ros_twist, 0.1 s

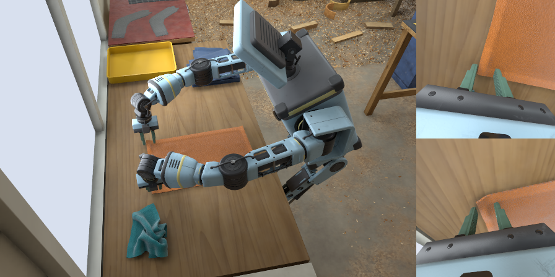R 682 -107 28, -1 21 -98, -100 -2 1, 36. L 681 153 30, 0 -21 -98, -100 -3 1, 36. Base. Camera 613 940 1198, -13 -65 -75, -98 20 0

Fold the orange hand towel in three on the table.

right_twist: {linear: {x: 0.000, y: 0.000, z: 0.000}, angular: {x: 0.00, y: 0.00, z: 0.00}}
right_gripper: {position: 0.036}
left_twist: {linear: {x: 0.000, y: -0.004, z: 0.001}, angular: {x: 0.02, y: -0.03, z: 0.00}}
left_gripper: {position: 0.036}
cmd_vel: {linear: {x: 0.000, y: 0.000}, angular: {z: 0.00}}
